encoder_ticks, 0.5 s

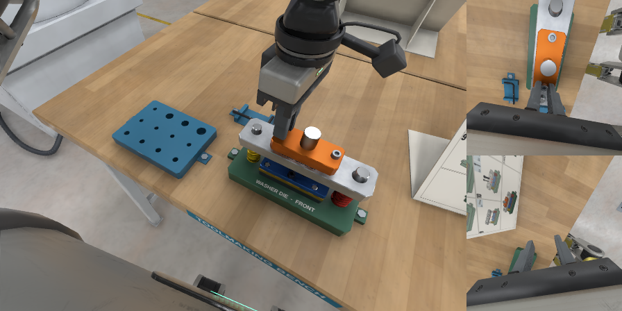R joints 135 80 -106 132 -66 105 119, 280 -300 217, 1 0 -100, -91 -42 -1, 41. L joints 104 23 -95 110 103 -86 159, 364 34 143, 0 -1 -100, -96 28 0, 13. Torso joints 401. Base. Head 20 54. Camera 108 25 404, 55 20 -81, 34 -94 0
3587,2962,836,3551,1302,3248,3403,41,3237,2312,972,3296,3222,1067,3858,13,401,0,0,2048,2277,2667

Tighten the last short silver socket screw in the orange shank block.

3588,2961,837,3551,1303,3249,3403,41,3192,2314,1022,3299,3190,1026,3154,0,401,0,0,2048,2277,2667
